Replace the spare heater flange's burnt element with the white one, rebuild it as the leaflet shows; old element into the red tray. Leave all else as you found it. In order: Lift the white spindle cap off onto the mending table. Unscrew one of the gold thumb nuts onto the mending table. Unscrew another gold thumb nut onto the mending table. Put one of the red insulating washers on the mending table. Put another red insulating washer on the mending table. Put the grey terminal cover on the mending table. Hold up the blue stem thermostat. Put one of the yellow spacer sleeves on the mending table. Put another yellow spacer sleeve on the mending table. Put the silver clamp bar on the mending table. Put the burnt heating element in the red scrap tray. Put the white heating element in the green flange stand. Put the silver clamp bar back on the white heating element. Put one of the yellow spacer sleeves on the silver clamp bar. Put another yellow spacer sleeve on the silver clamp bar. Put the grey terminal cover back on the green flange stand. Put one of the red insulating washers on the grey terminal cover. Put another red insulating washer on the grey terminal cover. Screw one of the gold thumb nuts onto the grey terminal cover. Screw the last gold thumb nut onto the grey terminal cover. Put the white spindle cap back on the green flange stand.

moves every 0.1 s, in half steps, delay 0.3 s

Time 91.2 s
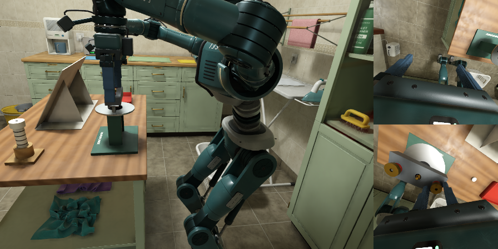C523 R432556479500600500437500578035e459504549 L462537380500600500484500599110e527499347

R500500500500618500500
R500498500500620500500
R500500500502620499500
R500500500503618501500e507478496
R500500500503620501500
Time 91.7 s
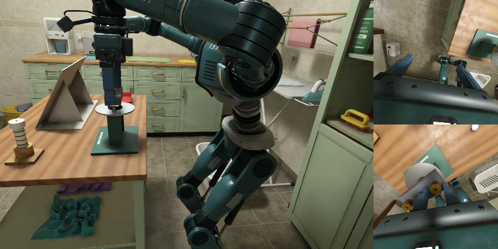C523 R432556479500600500543500590035e460500549 L462537380500600500484500599110e527500347

R500498500500620500500
R500500500500620500500e509478495
R500500500503620501500 L500500500
R500500500503618501500
R500500500500620500500
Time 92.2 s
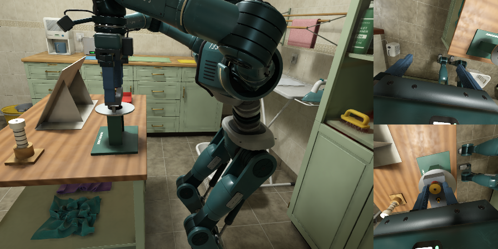C523 R432556479500600500600500500035e462494547 L462537380500600500484500599110e527500347

R500500500500622500500e512472492
R500500500502622499500
R500498500503620501500
R500500500503620501500
R500500500500620500500
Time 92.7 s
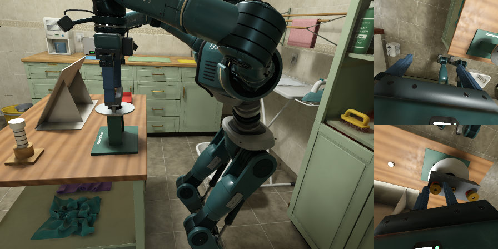C523 R432556479500600500544500410035e465488545 L462537380500600500484500599110e527500348

R500500500500622500500e516470484
R500500500502612499465
R500500500503570501500
hold
R501500502500504500500
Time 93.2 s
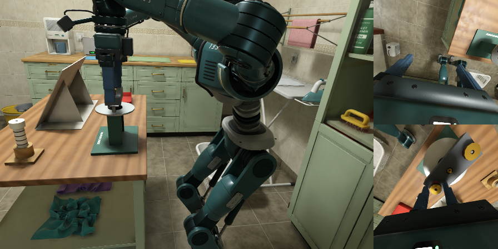C523 R432556479500600500438500421035e469480541 L462537380500600500484500599110e527500348

R501500502500492500500
R502500499499450498500
R502500499499404498500
R500500500497382499500
R500500500497380499500e488524514
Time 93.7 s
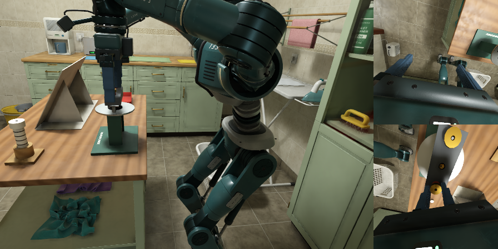C523 R432556479500600500428500431027e468481541 L462537380500600500484500599110e527500347

R500500500497382499500
R500500500498380501500
R502500499497380499500
R502500499497380499500
R501500497497380499500e490522509
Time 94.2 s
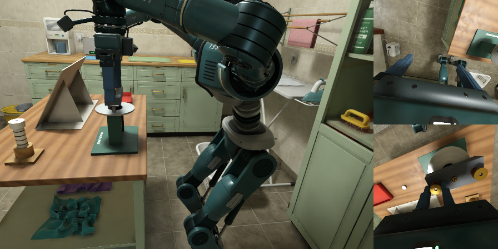C523 R432556479500600501527500404027e465488545 L462537380500600500484500599110e527500347

R501500497497378499500
R501500497497378497500
R501500497497378497500
R501500497497380497500e495518504
R503500497499380498500
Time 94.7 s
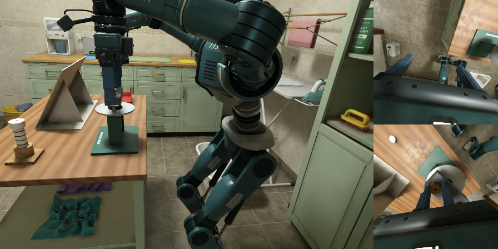C523 R432556479499600501599501483027e462495547 L462537380500600500484500599110e527499347

R504500499499382498500
R504500499499380498500
R504500499499378496500e494516502
R504500499499380496500
R504500499499378498500
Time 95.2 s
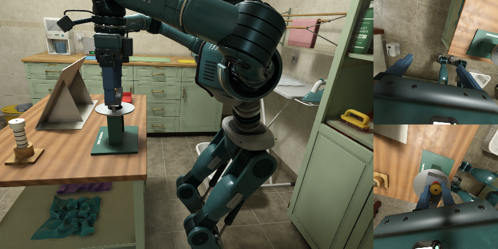C523 R432556479499600500558500581027e460500549 L462537380500600500484500599110e527500348

R504500499499380498500
R504500499499380498500e496514501
R504500501499386498500
R504500501499428498500
hold
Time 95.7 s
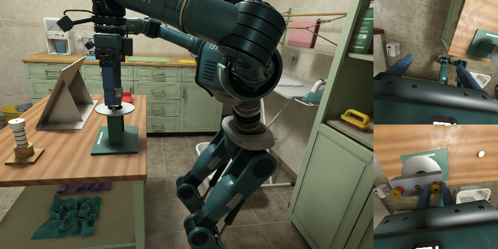C523 R432556479499600500452500588027e459504549 L462537380500600500484500599110e527500347

R503500501499496498500
hold
hold
R503500501499502498510
R503500501499502498508
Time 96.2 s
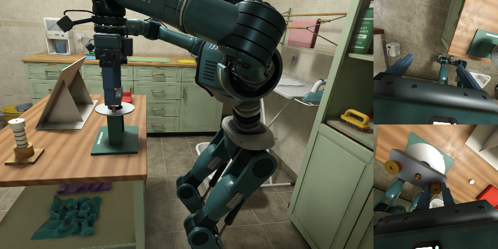C523 R432556479499600500419499559027e459505549 L462537380500600500484500599110e527500347

hold
R502500499
R499500498500508500500
R500500500500550500500
R500500500502596499500e504486499
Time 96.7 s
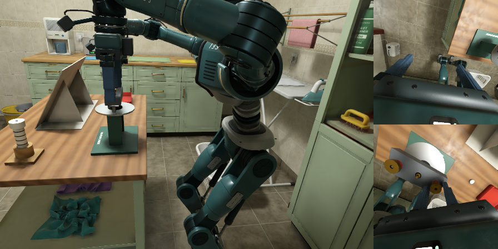C523 R432556479500600500420500559035e459506549 L462537380500600500484500599110e527500347

R500500500502616499500
R500500500500618500500
R500500500500620500500e506480500
R500500500502622499500
R500498500503622501500
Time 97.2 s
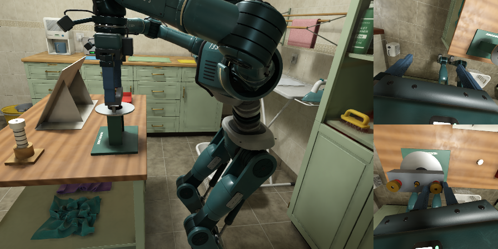C523 R432556479500600500476500597035e459503549 L462537380500600500484500599110e527500347

R500500500503622501500
R500500500500620500500e508480498
R500500500500620500500
R500500500501620502500
R500500500503620501500
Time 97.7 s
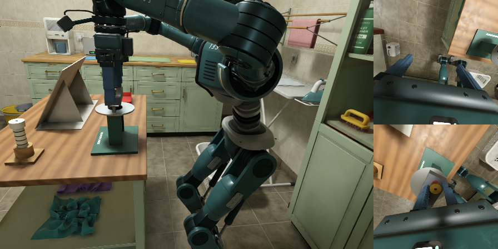C523 R432555479500600500578500563035e461498548 L462537380500600500484500599110e527500348

R500500500502620499500e508476493
R500500500500622500500
R500500500501622502500
R500500500503620501500e512474490
R500500500502620499500
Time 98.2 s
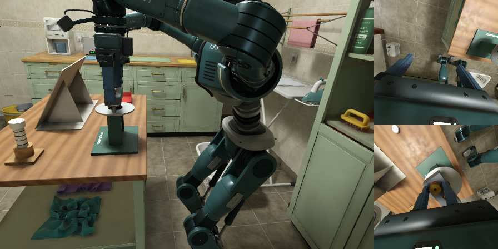C523 R432556479500600500591500458035e463492547 L462537380500600500484500599110e527499347

R500498500500620500500
R500500500500620500500
R500500500503620501500e516468484
R500500500503620501500
R502498499500610500465
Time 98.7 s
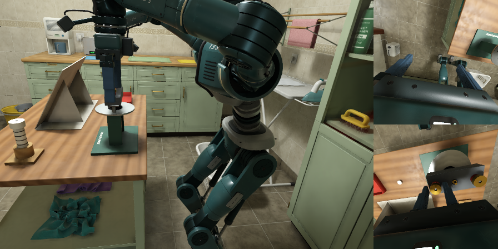C523 R432555479500600500501500400035e466486544 L462537380500600500484500599110e527500348

R500500500500570500500
R500500500500526500500
hold
R501500502500492500500
R501500502500448500500
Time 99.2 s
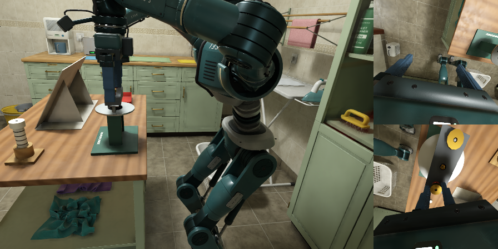C523 R432555479500600500424500435027e469480541 L462537380500600500484500599110e527500347

R501500502500404500500
R501500502499384498500e487524512
R500500500499380498500
R500500500498378501500
R500500500498380501500
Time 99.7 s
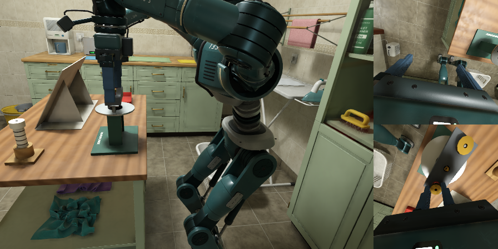C523 R432555479500600500461500408026e467484543 L462537380500600500484500599110e527500347

R500500500497380499500
R499500498497380499500e490522509
R499500498497378499500
R501500497497380499500
R501500497497380499500
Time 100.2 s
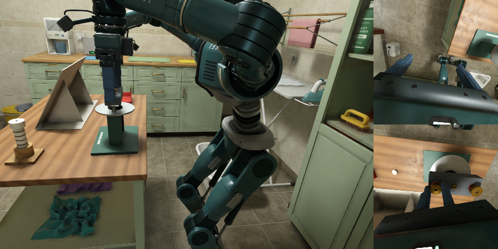C523 R432555479500600501566500425026e464491546 L462537380500600500484500599110e527500348

R501500497497378499500e493520504
R503500497497380497500
R503500497499380496500
R503500497499378498500e492520502
R503500497499378498500
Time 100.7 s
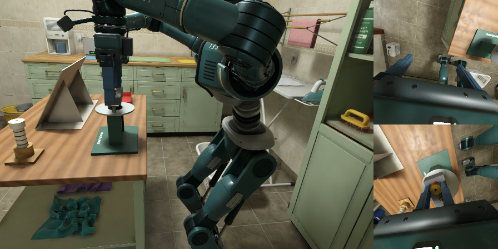C523 R432555479499600500596501527026e461497548 L462537380500600500484500599110e527500348

R504500499499380496500e496512501
R506500498499382498500
R506500498499380498500
R506500498499380498500
R504500501499380498500
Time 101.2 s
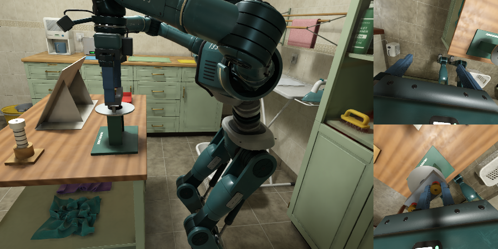C523 R431555479499600500517500599026e460501549 L462537380500600500484500599110e527500347

R504500501499388498500e498508501
R504500501499430498500
R504500501501474497500
hold
hold
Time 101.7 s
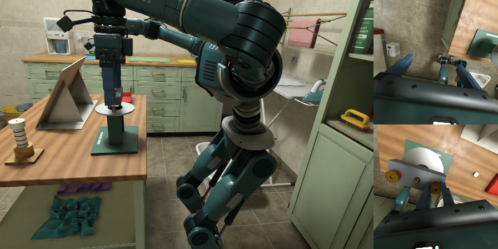C523 R432555479499600500423499563026e459505549 L462537380500600500484500599110e527500347

R504500501499502498510
R505500503499502498509
hold
R500502500
R499502498502508499500
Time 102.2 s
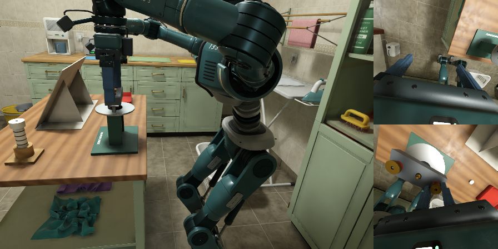C523 R432555479499600500420500559036e459505549 L462537380500600500484500599110e527500348

R500500500502546499500
R500500500500586500500
R500500500500608500500
R500500500500612500500
R500498500500610500500e504484499
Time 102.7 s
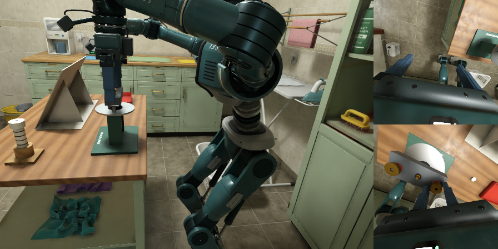C523 R432555479500600500435500576035e459504549 L462537380500600500484500599110e527500348

R500500500502608499500
R500500500502610499500
R500500500501610502500e506482498
R500500500501610502500
R500500500500612500500
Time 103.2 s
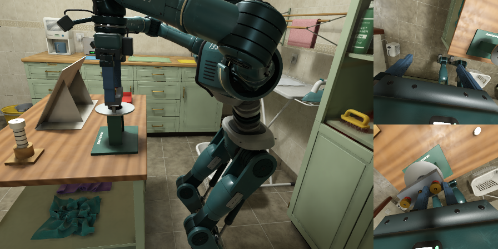C523 R432555479500600500532500595035e460501549 L462537380500600500484500599110e527500347

R500500500500610500500e507480496
R500498500502610499500
R502500499502612499500
R500500500500610500500
R500500500501612502500e508476493
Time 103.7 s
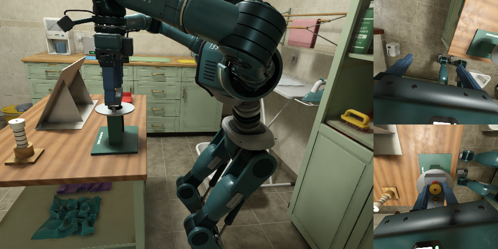C523 R432555479500600500598500520035e462496548 L462537380500600500484500599110e527500348

R500500500503612501500
R500500500502610499500
R498500501500610500500e510476493
R500500500500612500500
R502498499502610499500
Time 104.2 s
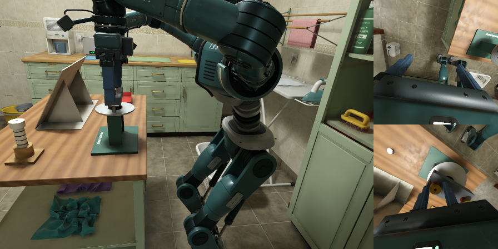C523 R432555479500600500568500426035e464490546 L462537380500600500484500599110e527499347

R500500500502610499500
R498500501503610501500
R500500500501608502500e516470484
R502500499500604500465
R500500500500566500500
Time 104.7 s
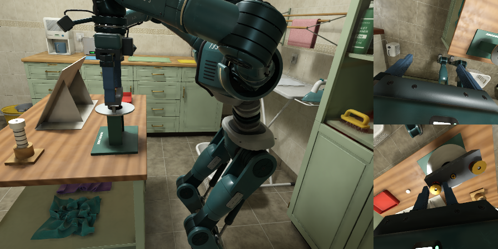C523 R432555479500600500471500404035e467484543 L462537380500600500484500599110e527499347

hold
R501500502502504499500
R501500502502492499500
R501500502500454500500
R501500502500412500500
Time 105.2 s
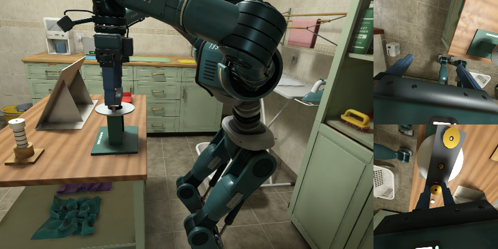C523 R432555479500600499422500437027e469480541 L462537380500600500484500599110e527499347

R501500502499392498500
R501500502499388498500
R500500500500390500500e490522509
R500500500498392501500
R500500500497390499500
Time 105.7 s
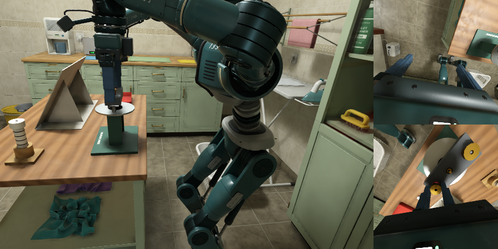C523 R432555479500600500476500403027e466486544 L462537380500600500484500599110e527499347

R499500498497388499500
R499500498497388499500e492518507
R499500498497390499500
R501500497497390499500
R501500497497390499500
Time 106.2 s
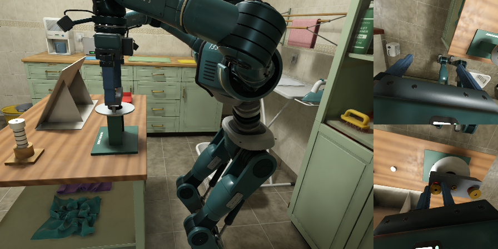C523 R432555479500600501571501429027e463492547 L462537380500600500484500599110e527500348

R501500497497390497500
R503500497497388497500e495516504
R503500497497388497500
R503500497499390498500
R503500497499390498500
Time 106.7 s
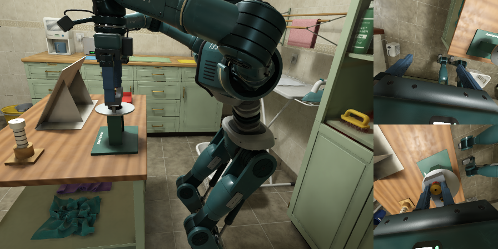C523 R432555479499600500597501525027e461497548 L462537380500600500484500599110e527500347

R505500496499390498500
R504500499499388498500e496512501
R504500499499388496500
R504500499499388498500
R504500499499390498500
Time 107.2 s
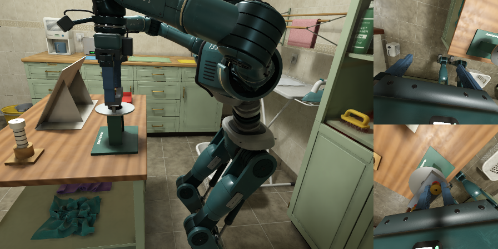C523 R431555479499600500529500596027e460501549 L462537380500600500484500599110e527500348

R504500501499390498500e498508501
R504498501499398498500
R504494501499434498500
R504490501
R503492501
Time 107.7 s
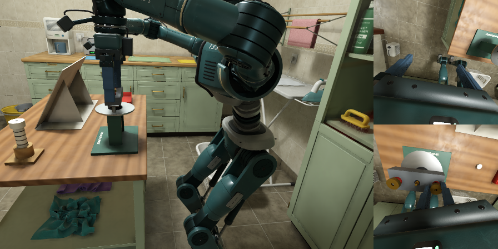C523 R432555479499600500433500574027e459505549 L462537380500600500484500599110e527500348

R503496501502500499500
hold
hold
R503488501
R502478506500504500500
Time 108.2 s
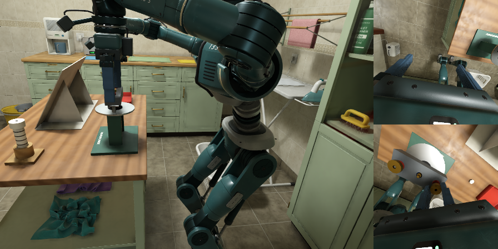C523 R432554479500600500419500559027e459505549 L462537380500600500484500599110e527500348

R501488523500514500500
R498508545500524500500
R494528567500540500500
R492542580502556499500
R491550585501568497500
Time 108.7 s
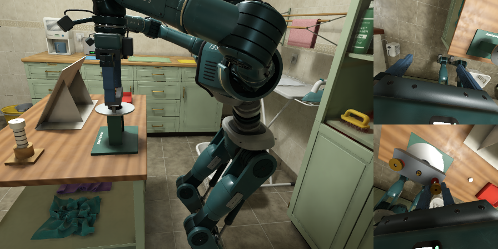C523 R432552482500600500423500564027e460504553 L462537380500600500484500599110e527500348

R492552580500572500500e526520563
R494550573500572500500e528514556
R495548571502574499500
R494548567502574499500
R495548563500572500500
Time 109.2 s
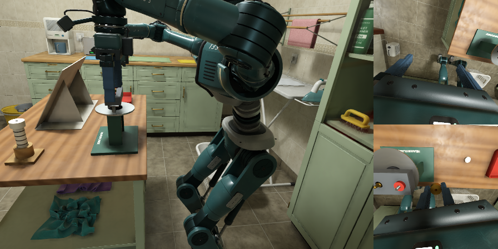C523 R429564503500600500470500595027e467510570 L462537380500600500484500599110e527500347

R495550563501574502500
R496550560503572501500
R496552558502572499500
R494556561500572500500e524520528
R495564563500574500500e526516528
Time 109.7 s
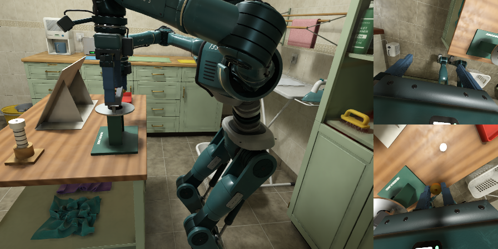C523 R428577521500600500538500592027e474516581 L462537380500600500484500599110e527500348

R494568561501572502500
R495576556502568499500
R497582549502562499500
R498576534501546502500
R499562517501528502500
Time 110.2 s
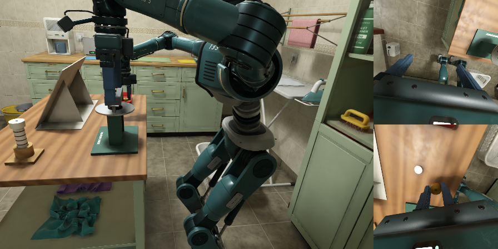C523 R426594537500600500588500548027e479522588 L462537380500600500484500599110e527500348

R500542506500514500500
R500524500500504500514
R500510500
hold
hold
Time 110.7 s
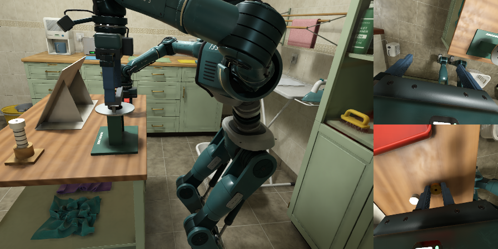C523 R426611544500600500598500518027e479527588 L462537380500600500484500599110e527500348

hold
hold
R500484500
R499466498
R500440494
R502420487
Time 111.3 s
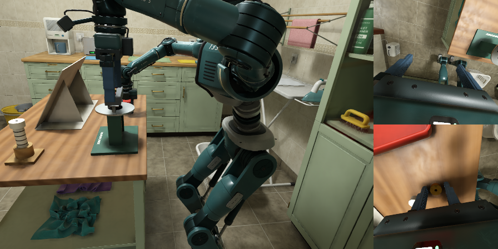C523 R426611544500600500598500519041e479527588 L462537380500600500484500599110e527500348

R502406474e503466501
R504406459e493460492
R506412446
R507420437
R508424426
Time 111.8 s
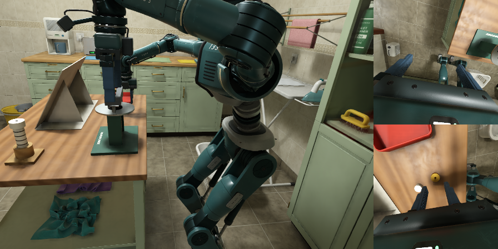C523 R426592539500600500598500519041e480519588 L462537380500600500484500599110e527499347

R510432419
R509440415
R509444411
R511450408
R510454407e467464437
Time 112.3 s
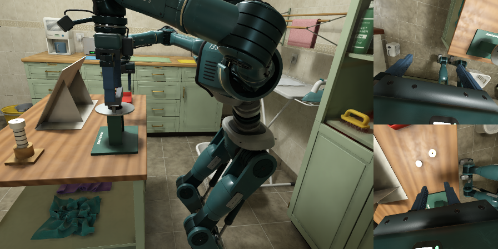C523 R429571520500600500598500519041e472512579 L462537380500600500484500599110e527500348

R509458405
R511462402
R511466402
R512466400
R512472400
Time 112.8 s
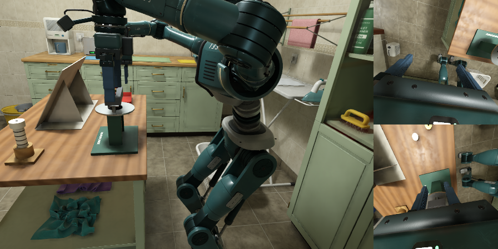C523 R432558495500600500598500519041e463503560 L462537380500600500484500599110e527499347

R511476398
R510480400
R511486408
R508494432
R506500458e504490461
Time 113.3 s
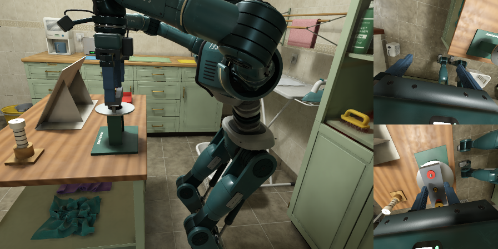C523 R435550467501600500598499519041e458499536 L462537380500600500484500599110e527499348

R502502480e503494482
hold
hold
hold
hold
